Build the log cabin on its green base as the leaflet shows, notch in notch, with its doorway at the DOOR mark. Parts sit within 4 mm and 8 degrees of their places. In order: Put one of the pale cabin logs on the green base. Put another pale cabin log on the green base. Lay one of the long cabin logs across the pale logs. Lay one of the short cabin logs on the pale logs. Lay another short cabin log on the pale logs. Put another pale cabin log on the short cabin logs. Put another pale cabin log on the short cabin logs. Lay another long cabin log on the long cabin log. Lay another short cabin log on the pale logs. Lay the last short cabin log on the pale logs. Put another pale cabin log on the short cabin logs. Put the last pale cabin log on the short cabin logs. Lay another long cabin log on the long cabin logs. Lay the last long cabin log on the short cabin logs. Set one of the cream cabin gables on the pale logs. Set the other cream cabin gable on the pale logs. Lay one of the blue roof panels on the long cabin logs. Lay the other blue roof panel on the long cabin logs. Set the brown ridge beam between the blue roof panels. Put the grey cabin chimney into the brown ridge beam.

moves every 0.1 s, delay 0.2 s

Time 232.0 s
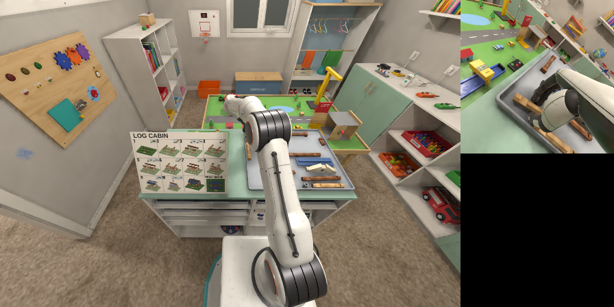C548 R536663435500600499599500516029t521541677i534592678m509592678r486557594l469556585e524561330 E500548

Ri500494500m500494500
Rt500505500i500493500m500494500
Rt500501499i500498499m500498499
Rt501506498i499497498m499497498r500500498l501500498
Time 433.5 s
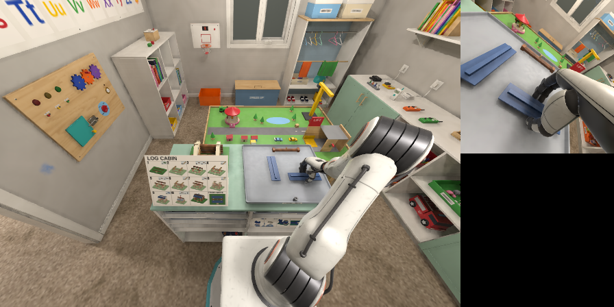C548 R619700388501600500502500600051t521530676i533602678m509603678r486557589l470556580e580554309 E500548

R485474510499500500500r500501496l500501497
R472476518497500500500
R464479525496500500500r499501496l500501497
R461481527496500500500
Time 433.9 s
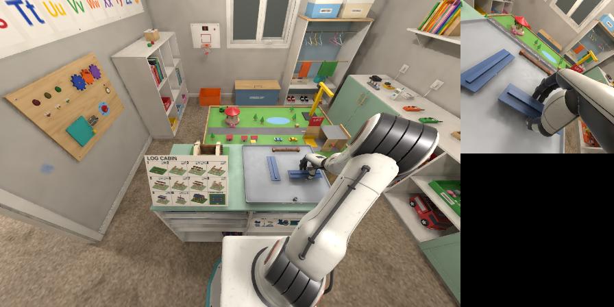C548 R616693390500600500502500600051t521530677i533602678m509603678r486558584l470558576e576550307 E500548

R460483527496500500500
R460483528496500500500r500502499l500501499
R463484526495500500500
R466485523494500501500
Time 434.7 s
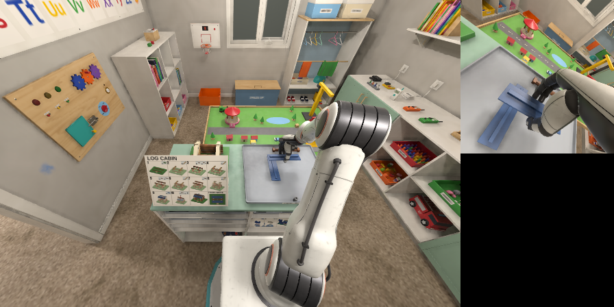C548 R584679412500599484502516599051t521530677i533602678m509603678r486560580l469560573e558547314 E500548

R462484528488500500500
R462485528487500500500
R466486525487500501500
R471488521489500501500
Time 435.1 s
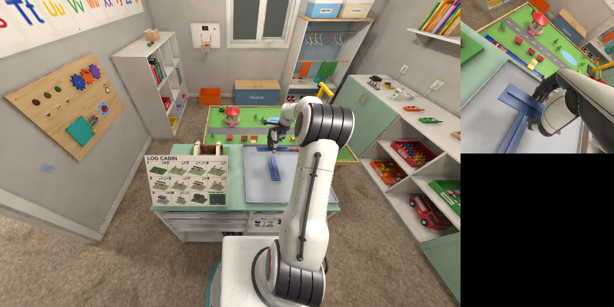C548 R566672425500594467503533594051t521530677i533602678m509603678r485561579l469560572e551554324 E500548

R474490519491500500500
R476491517491500500500
R480492514492500501500
R484494510494500501500
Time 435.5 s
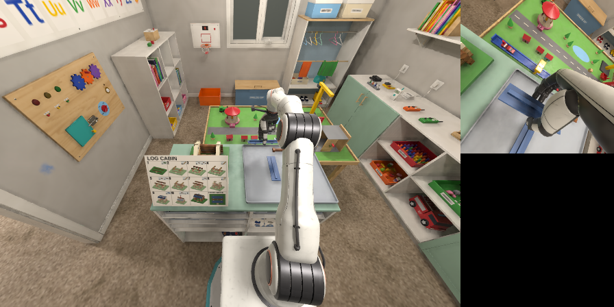C548 R553666434499587451503549587051t521530677i533602678m509603678r485561579l469560572e546569337 E500548

R491496505
hold
hold
R501499498
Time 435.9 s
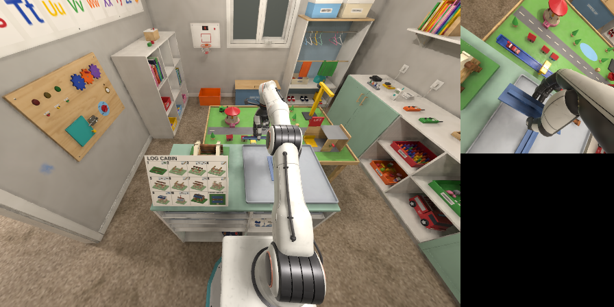C548 R546664439499582443503557582051t521530677i533602678m509603678r485561579l469560572e544584344 E500548

hold
B500506500
B500516500
R498499499 B501527500
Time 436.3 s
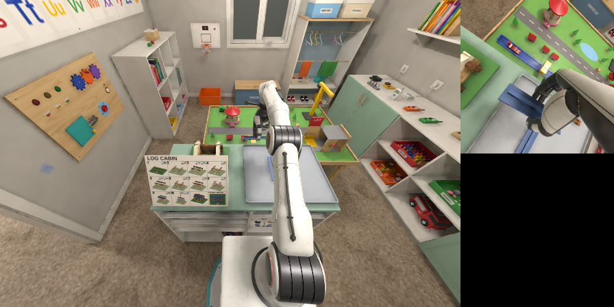C548 R546663439499582443502557582051t521530677i533602678m509603678r485561579l469560572e544584345 E500548

B501537500
R498499499499500499500 B501546499
B501554499
R498499499500500500500 B501559500
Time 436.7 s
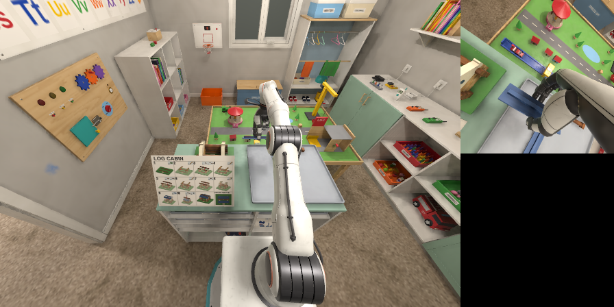C548 R546664439498582443502557582051t521530677i533602678m509603678r485561579l469560572e543585345 E500548

B501563500
B501565500
B501565500
B501562500
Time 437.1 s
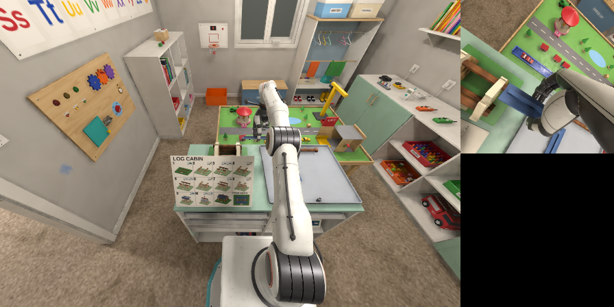C548 R546664439498582442502558582051t521530677i533602678m509603678r485561579l469560572e543586345 E500548

B501558499
B501551500
B501544500
B500535500
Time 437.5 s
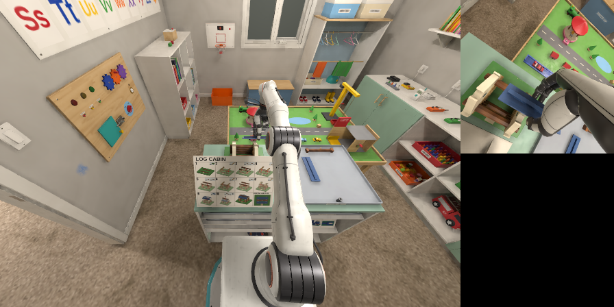C548 R546663439499582442503558582051t521530677i533602678m509603678r485561579l469560572e541586345 E500548

B500526500
B500514500
hold
hold
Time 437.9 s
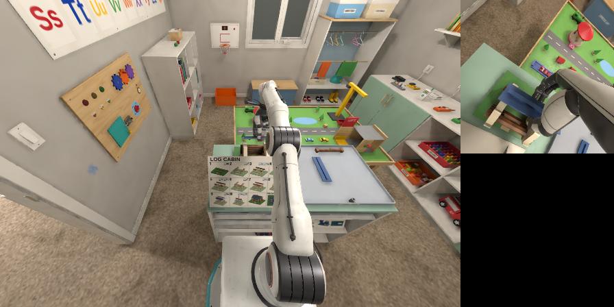C548 R546663439499582442503558582051t521530677i533602678m509603678r485561579l469560572e544586345 E500548

hold
hold
R498508497
R497516496
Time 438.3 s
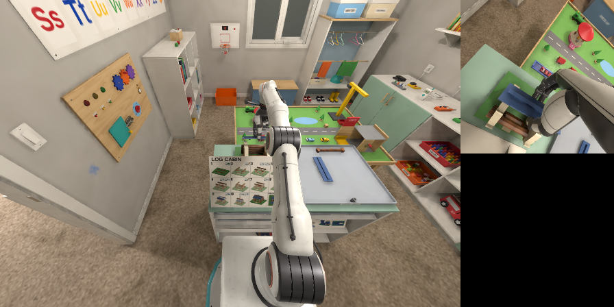C548 R546664439499582442503558582051t521530677i533602678m509603678r485561579l469560572e543586345 E500548

R498513497
hold
hold
R500498499
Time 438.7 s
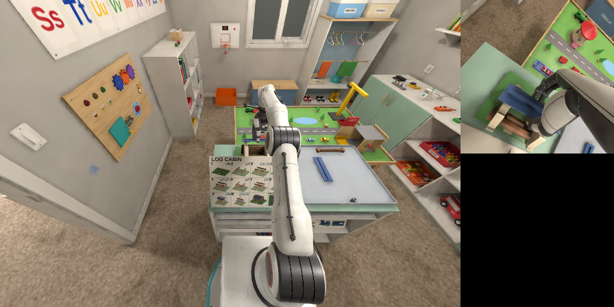C548 R545668438499582442502558581051t521530677i533602678m509603678r485561579l469560572e543585345 E500548

R500499499
R500504498
R501509498500501500500t502514498
R501510499
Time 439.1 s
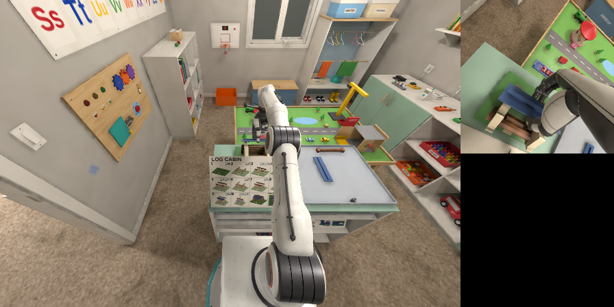C548 R545668438499582442503558582051t521530677i533602678m509603678r485561579l469560572e543585345 E500548

R500508499
hold
hold
R501499499
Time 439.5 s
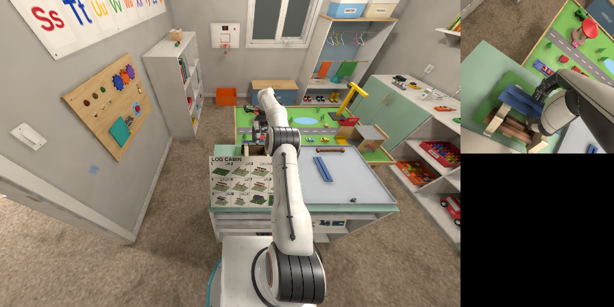C548 R545673438498582442503558581051t522530677i533602678m509602678r485561579l469560572e543586345 E500548

hold
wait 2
R501499498
R502499498
hold
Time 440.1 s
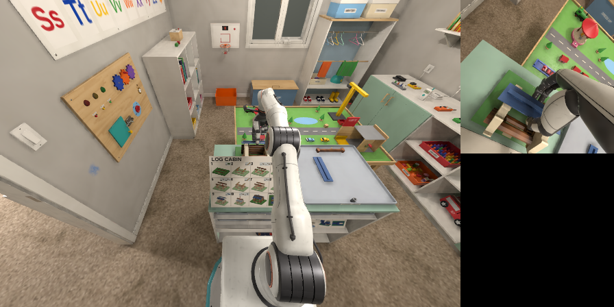C548 R545673438498582442503558582051t522530677i533602678m509602678r485561579l469560572e543586345 E500548

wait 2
Rt500507499i500496499m500496499
Rt501500500i500499500m500499500
Rt500499500i500501500m500501500
Rt500499500i500502500m500502500
Rt500499500i500503500m500503500
Rt500498500i500503500m500503500
Rt500495500i500505500m500505500r500498505l501497503
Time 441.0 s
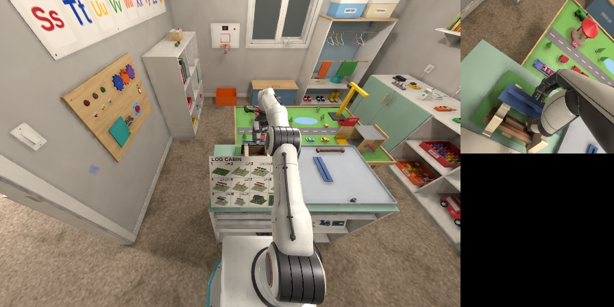C548 R546673438498582442503558582055t522528677i534604678m509604678r485561579l469560572e544586345 E500548

Rt500496500m500503500l500498504
Ri500502500r500497509l501497507
Rr500499506l501499505
Rr500500505
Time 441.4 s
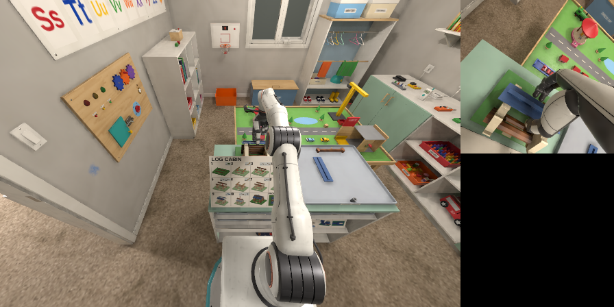C548 R546673438498582442503558582063t522524677i534608678m509609678r486560582l469558574e544586345 E500548

Rr500500503l501500502
Rt499500500r500500503l500500502
Rr500500503l500500502
R500495500501500500500r500499502l500500502
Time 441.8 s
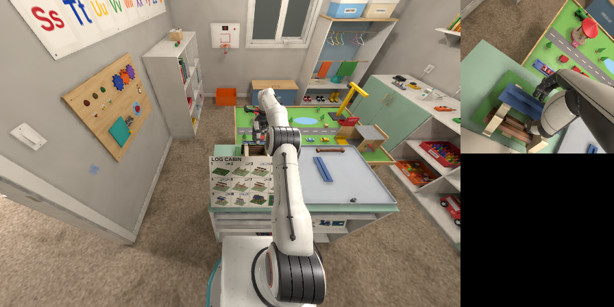C548 R546673438498582442503558582065t522523677i534609678m509609678r486558590l469556581e544586345 E500548

R501487502503500500500
R502481502507500500500r500499501l501499502
R501480499510500500500
R500480497511500500500
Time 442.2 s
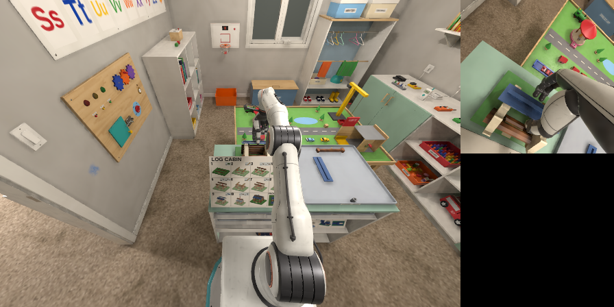C548 R546672438498582443503557582065t521523677i534609678m509609678r486557593l469556583e544584344 E500548

R500479497512500500500
R504482496512501500500
R509485493511504499500
R518491491509507499500
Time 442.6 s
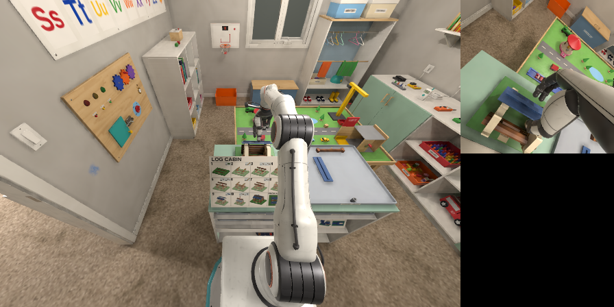C548 R546664439498590456503544590065t521523677i534609678m509609678r486557594l470555585e543567335 E500548

R528498488508511500500
R536506486506514500500
R540509485504516499500
R543511485503517498500
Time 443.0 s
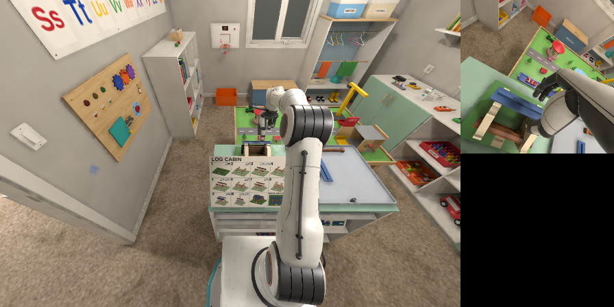C548 R554659437496596472514528595065t521523677i534609678m509609678r486557594l470555585e545554325 E500548

R543512486503517498500
R542512485503517498500
R542512485503517498500
R542512485502517497500
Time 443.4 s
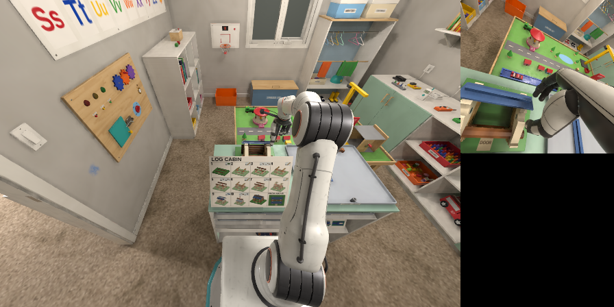C548 R571664431491597479538523590065t521523677i534609678m509609678r486557594l470555585e550551320 E500548

R543513485502517497500
R543513485502517497500
R543512485502517496500
R542512485502517496500
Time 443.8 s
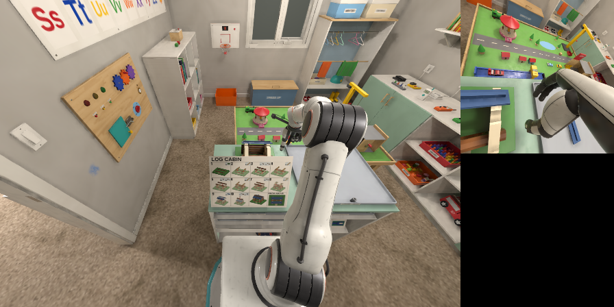C548 R587669425488598485558519579065t521523677i534609678m509609678r486557594l470555585e555550318 E500548

R542513486502517496500
R542513485501517496500
R541512485501517496500
R542512486501517496500
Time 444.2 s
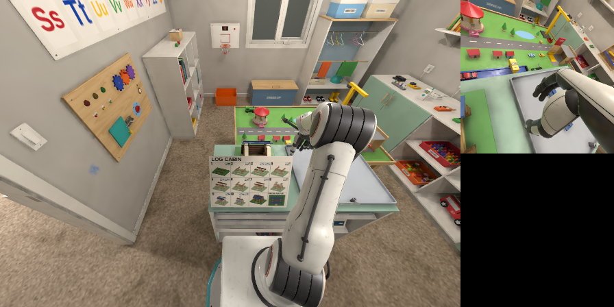C548 R609676419489599493580513559065t521523677i534609678m509609678r486557594l470555585e560552319 E500548

R542512486501517495500
R543513486501517495500
R542512486501517495500
R541512486500518495500
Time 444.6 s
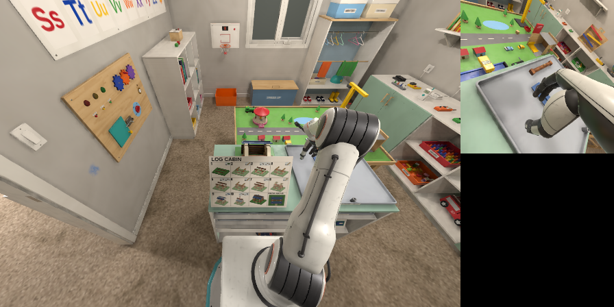C548 R625681413491600497591510540065t521523677i534609678m509609678r486557594l470555585e566556321 E500548

R541512486500517495500
R537511488500515496500
R529508490500512496500
R518504494499508497500
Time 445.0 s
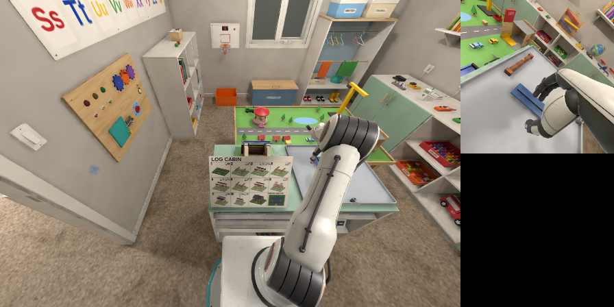C548 R643687407496600500599504515065t521523677i534609678m509609678r486557594l470555585e573563324 E500548

hold
R501499500
hold
R499499499500500499500
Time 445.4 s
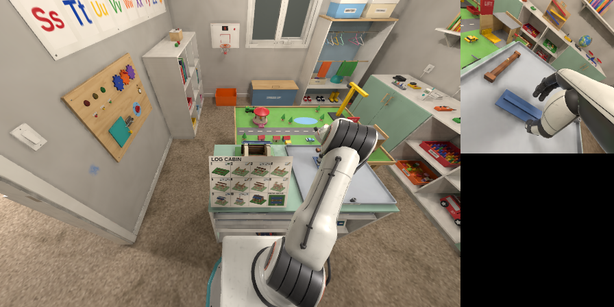C548 R654690404499600500600501499065t521523677i534609678m509609678r486557594l470555585e576567326 E500548

hold
hold
R499506499
R499513498
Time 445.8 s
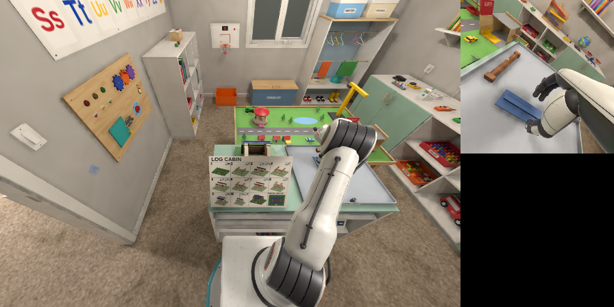C548 R654690404500600500600500499065t521523677i534609678m509609678r486557594l470555585e576568326 E500548

R499517498
R499515499
R499514499
R499511499
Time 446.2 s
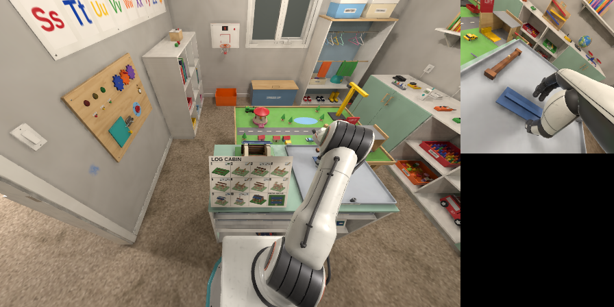C548 R654695403500600500600500499065t521523677i534609678m509609678r486557594l470555585e577570327 E500548

R499506499
hold
hold
R500499499
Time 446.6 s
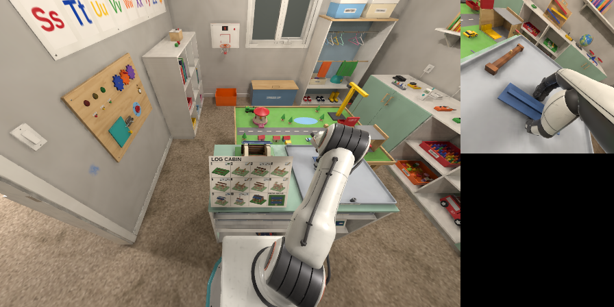C548 R654701403500600500600500499065t521523677i534609678m509609678r486557594l470555585e578573329 E500548

Rt501501500
Rt501506500i500495500m500495500
hold
Rt500505500i500495500m500495500
Rt500505500i500494500m500495500
Rm500495500
Rt500503499i500499499m500499499
